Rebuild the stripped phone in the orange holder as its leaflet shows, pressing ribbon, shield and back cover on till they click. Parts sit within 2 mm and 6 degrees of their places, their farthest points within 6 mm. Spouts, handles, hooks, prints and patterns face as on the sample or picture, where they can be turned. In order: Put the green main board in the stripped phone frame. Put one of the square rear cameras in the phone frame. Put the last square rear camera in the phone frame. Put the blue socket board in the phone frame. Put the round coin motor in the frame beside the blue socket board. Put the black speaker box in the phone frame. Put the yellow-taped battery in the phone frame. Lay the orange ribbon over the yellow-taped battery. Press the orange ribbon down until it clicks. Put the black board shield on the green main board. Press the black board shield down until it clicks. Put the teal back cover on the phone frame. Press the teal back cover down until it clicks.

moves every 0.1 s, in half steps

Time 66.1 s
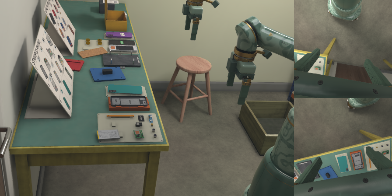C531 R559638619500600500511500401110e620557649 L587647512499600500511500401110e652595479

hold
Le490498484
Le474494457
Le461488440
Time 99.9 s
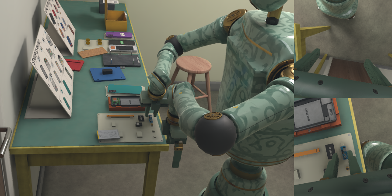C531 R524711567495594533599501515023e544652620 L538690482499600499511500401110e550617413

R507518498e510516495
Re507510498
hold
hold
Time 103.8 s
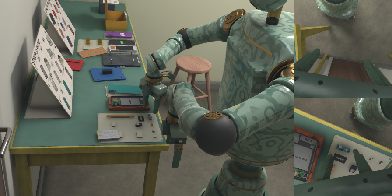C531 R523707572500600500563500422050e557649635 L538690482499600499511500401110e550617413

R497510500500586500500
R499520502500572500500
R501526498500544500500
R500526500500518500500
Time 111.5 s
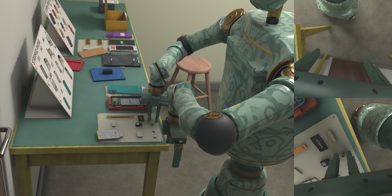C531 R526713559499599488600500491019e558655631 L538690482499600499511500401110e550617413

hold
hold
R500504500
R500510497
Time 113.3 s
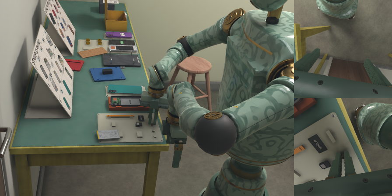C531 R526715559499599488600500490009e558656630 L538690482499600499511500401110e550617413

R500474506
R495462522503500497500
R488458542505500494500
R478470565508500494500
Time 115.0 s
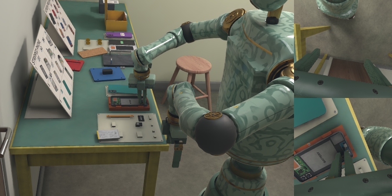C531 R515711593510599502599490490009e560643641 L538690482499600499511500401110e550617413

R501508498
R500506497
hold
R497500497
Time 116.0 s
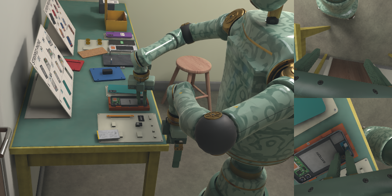C531 R514713592510599503599490489013e560644640 L538690482499600499511500401110e550617413

R501488498
R501476493500498500521
R499470470500494503500
R499474443499492504500
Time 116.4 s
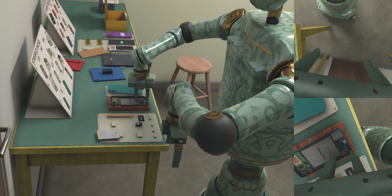C531 R514709589509600503599491491034e558643640 L538690482499600499511500401110e550617413

R497484421498488506500
R496494407498484506500
R495498401496484507500e462536443
R496500404496486507500e466536439
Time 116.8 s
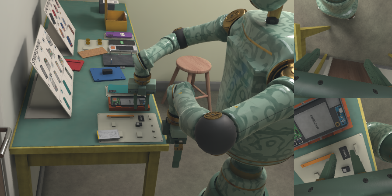C531 R513707570504600502600496502034e551648630 L538690482499600499511500401110e550617413

R498510414498486506500
R498520429498488506500
R500526457
R500524484499498502500
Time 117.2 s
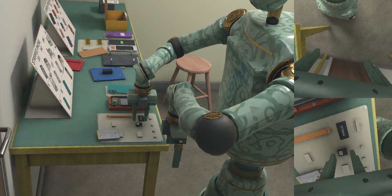C531 R513711555501600501600499510034e546654619 L538690482499600499511500401110e550617413

R500514497
R500504500
hold
hold
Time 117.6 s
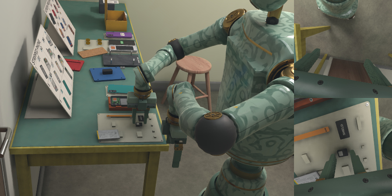C531 R512712555500600500599500510034e547656619 L538690482499600499511500401110e550617413

R502504501
R502510501
R500510500
R500508500
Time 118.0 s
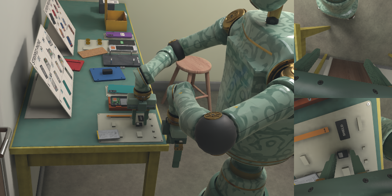C531 R512714555500600501599500510034e547656618 L538690482499600499511500401110e550617413

hold
hold
R500500500500500500489
hold
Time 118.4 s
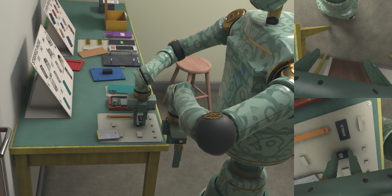C531 R512715555500600501599500510025e547657618 L538690482499600499511500401110e550617413

hold
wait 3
R502486501
R502474504
R503464524501500498500
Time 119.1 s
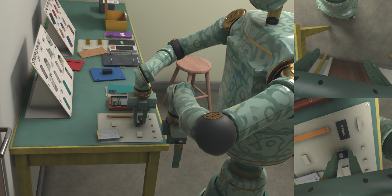C531 R513712555500600500599500510025e547655619 L538690482499600499511500401110e550617413

R504462551502498494500
R504472575504498493500
R505490592505498491500
R506498597505498488500
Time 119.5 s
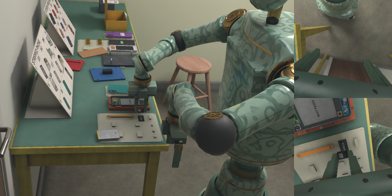C531 R513707568504600503599496511025e550648630 L538690482499600500511500401110e550617413

R506500597505498488500
R506500597506496490500
R506500597506496490500
R505504592505498491500
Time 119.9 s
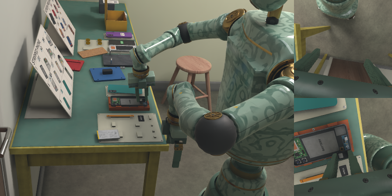C531 R514707592513599507598486513025e557642639 L538690482499600500511500401110e550617413

R506510576504498493500
R504516548504500495500
R501520520
R500514506
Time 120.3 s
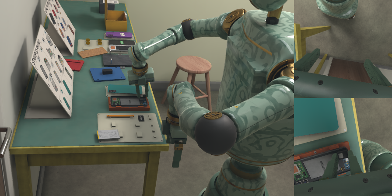C531 R515710603517598509598482513025e561640643 L538690482499600499511500401110e550617413

hold
R500500500
hold
hold
R501504498
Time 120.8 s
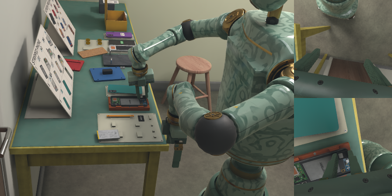C531 R515711603517598509598482513025e561641643 L538690482499600499511500401110e550617413

R501508498502498501500
R498506499
hold
R500500497
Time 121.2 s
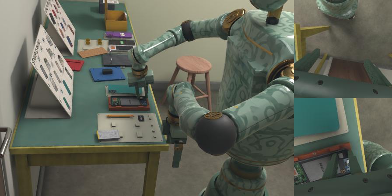C531 R515712603516598510597483514025e561641642 L538690482499600499511500401110e550617413

R498500496500500500504
hold
hold
hold
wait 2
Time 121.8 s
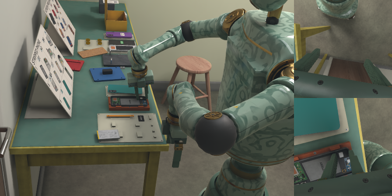C531 R514712603516598510597483514029e560642642 L538690482499600499511500401110e550617413

R501488498
R497474492500500500540
R485472466499500502540
R473480437497498503540e468520467
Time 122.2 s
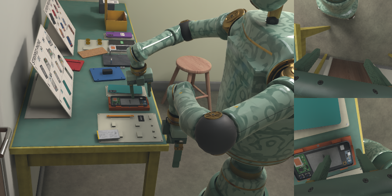C531 R512708598515598510598484514071e558641641 L538689482499600499511499401110e550617413

R464488419496496505530
R459496409496496507500
R457498405496496507500
R459498404495496506500
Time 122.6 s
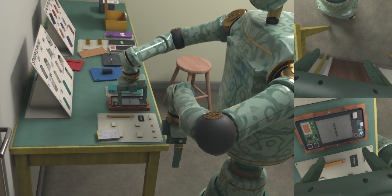C531 R503707578511599507598488517092e548647629 L538690482499600499511499401110e550617413

R459500404495498506500
R459500404496498507500
R457498405496496507500
R456498404496496507500
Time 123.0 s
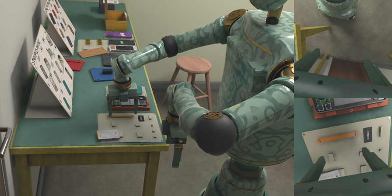C531 R494707557507600505598493520092e538650612 L538690482499600499511499401110e550617413

R456500404495496509500
R459500407495496509500
R462508415495496506500
R468518427495498506500
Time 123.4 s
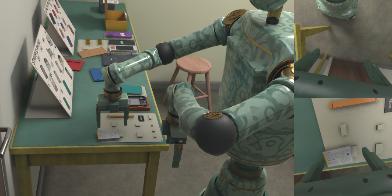C531 R485708537502600501597498523092e532650593 L538690482499600499511499401110e550617413

R481526455
R493528484
R498518499
hold
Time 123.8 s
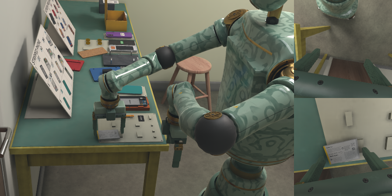C531 R483713533501600500597499523092e532652586 L538690482499600499511500401110e550617413

hold
hold
hold
R502500501
hold
R502500501
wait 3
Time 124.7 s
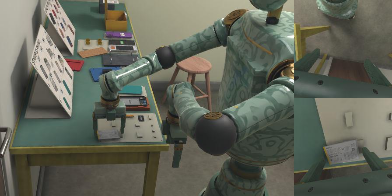C531 R484713533501600500597499523092e532652586 L538690482499600499511500401110e550617413

R500504500
R500508500500498500500
R502510501
R502508501
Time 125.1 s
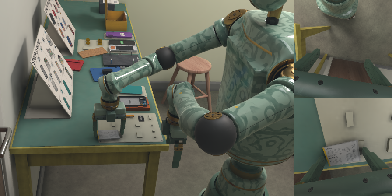C531 R484714533501600500597499524092e532652586 L538690482499600499511500401110e550617413

hold
R500502500
R500500500500500500488
hold
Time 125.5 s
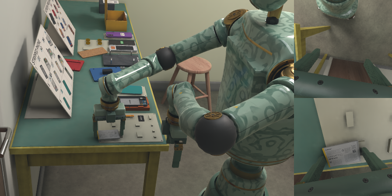C531 R483715533501600500597499524082e533653586 L538690482499600499511500401110e550617413

hold
hold
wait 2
R502486501
R502470507
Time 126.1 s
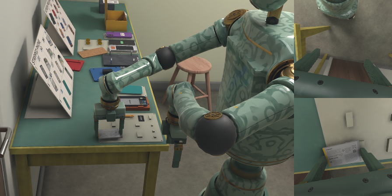C531 R484713534501600500597499524083e532652586 L538690482499600499511500401110e550617413

R509460529499502502500
R517460554
R524476579500504500500
R528490596498504499500
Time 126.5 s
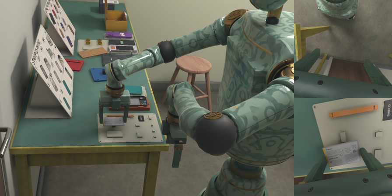C531 R487707547499600500598501521083e534651599 L538690482499600500511500401110e550617413

R530498603498504499500
R532500604498504499500e545502592
R533500602498504499500
R532500601500504500500
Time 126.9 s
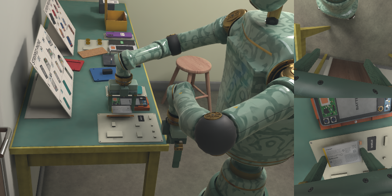C531 R494707569500600498598501519083e543651620 L538690482499600500511500401110e550617413

R530500603499504502500
R530502600497504500500
R528506593498504499500
R524512579500504500500
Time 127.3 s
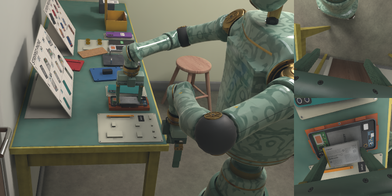C531 R500708590499600497599502516083e555646636 L538689482499600500511500401110e550617413

R515518550
R507522522
R502516507
R502506501501500498500
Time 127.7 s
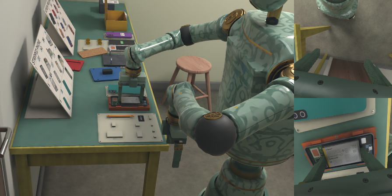C531 R501712595499600497599502515083e560646639 L538690482499600499511500401110e550617413

hold
hold
R500502500
R500506500
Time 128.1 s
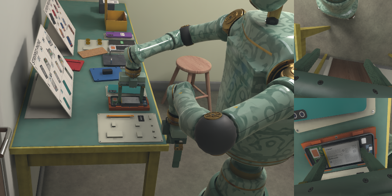C531 R501712595499600497599501515083e559646639 L538690482499600499511500401110e550617413

R503506500
hold
R503498503
R503500503500500500504
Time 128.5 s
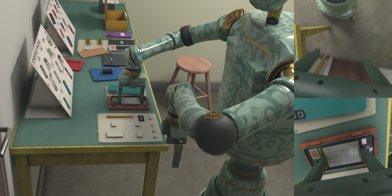C531 R502713595499600497599501515084e560646639 L538690482499600499511500401110e550617413

R503500503
hold
hold
hold
R500486500
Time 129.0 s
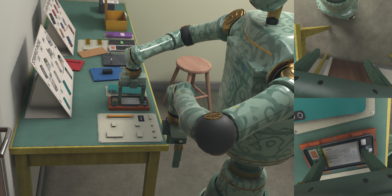C531 R502713595499600498599501515087e560646639 L538690482499600499511500401110e550617413

R500474497500506500460
R494472482501530498460
R489476467500556497460
R484484454500576497474
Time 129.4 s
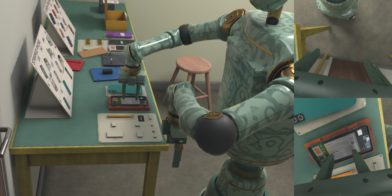C531 R501708593500600498600500499046e557645638 L538689482499600499511500401110e550617413

R483494449501586498500
R483498446501592498500
R482500447501592498500
R482498447501592498500
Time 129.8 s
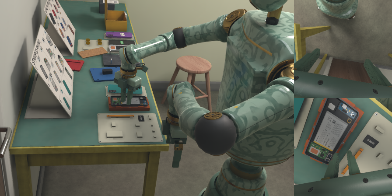C531 R497707580500600499574499433020e549647630 L538690482499600499511500401110e550617413

R483500449501590498500
R485510453500582500500
R487522460500568500500e484520460
R491526477500542500500
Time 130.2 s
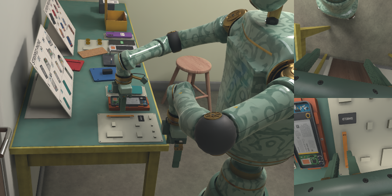C531 R493709571500600500528500404020e544649621 L538690482499600499511500401110e550617413

R497526492500518500500
R500516500
hold
hold
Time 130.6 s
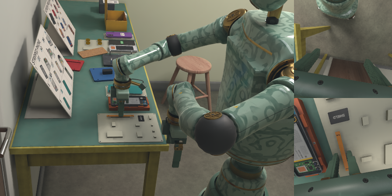C531 R492713569501600500514500401020e544651619 L538690482499600499511500401110e550617413

R500506500
R500512500
R500514500
R502512501
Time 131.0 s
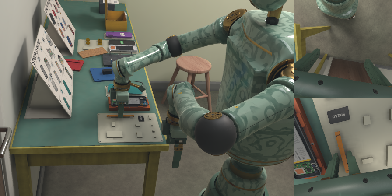C531 R492716569501600500515500401020e544652619 L538690482499600499511500401110e550617413

R503506500
hold
hold
R500498500499500502489
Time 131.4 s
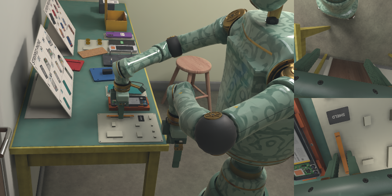C531 R492716569501600500515500401020e544652619 L538690482499600499511500401110e550617413

hold
hold
hold
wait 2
R502486501
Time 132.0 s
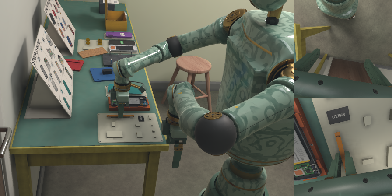C531 R492716569500600499515499401011e545653619 L538690482499600499511500401110e550617413

R503472505
R510460522
R520456544
R529468570
